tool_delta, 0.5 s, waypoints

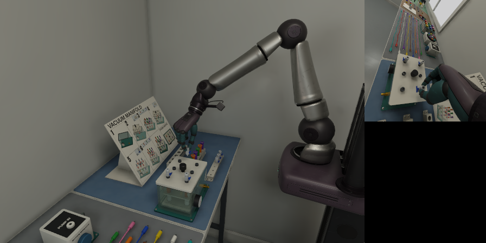R 12 450 808, 0 100 -1, -76 -1 -65, 2, tips 15 34 124, 16 57 125, 6 45 63, -10 42 57, -22 41 52. Base. Camera 643, 0 39 92, 100 1 0

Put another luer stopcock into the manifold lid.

R502569517499500499498t501509497i501492497m500499500r500500500l500501499 B500500500
